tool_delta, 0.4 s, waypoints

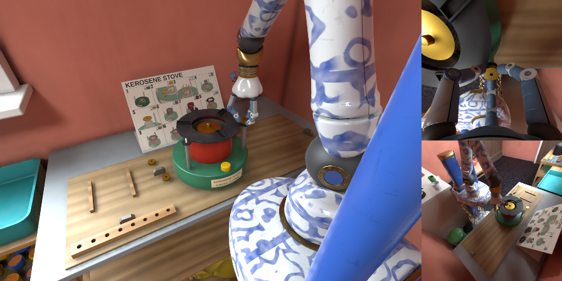R 104 376 645, 0 100 0, 99 0 -12, 23, tips 0 -20 145, 17 9 145, -17 9 146. Base. Camera 1366, -2 58 81, 100 3 0

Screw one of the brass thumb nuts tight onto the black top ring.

R500498502500500607486t500501499i499499500m501499499 B500500500
